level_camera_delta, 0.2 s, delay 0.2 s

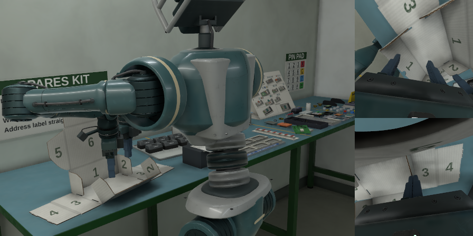R -198 455 1396, -1 100 0, 59 0 81, 0. L -227 440 1201, 0 99 16, -15 -16 98, 70. Base. Camera 1346, 0 22 98, 100 2 0

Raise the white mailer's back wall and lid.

R498513504500500499505 L498480468492465499500 B500500500
